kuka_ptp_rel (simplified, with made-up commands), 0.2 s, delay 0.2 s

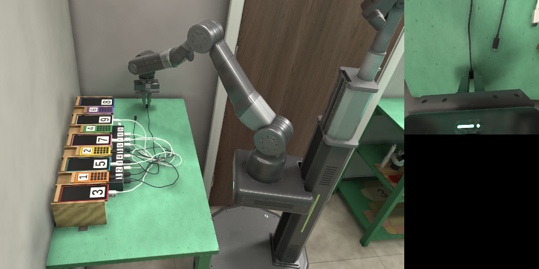R joints 25 55 63 0 62 45, 597 -319 31, 0 0 -100, 94 35 0, 10. Torso joints 357. Camera 335 989 895, -1 -79 -61, -99 -7 11

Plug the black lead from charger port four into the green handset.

PTP_REL {A1 -2.09, A2 -4.74, A3 1.51, A4 0.04, A5 3.09, A6 -11.13}
GRIP(0.0)
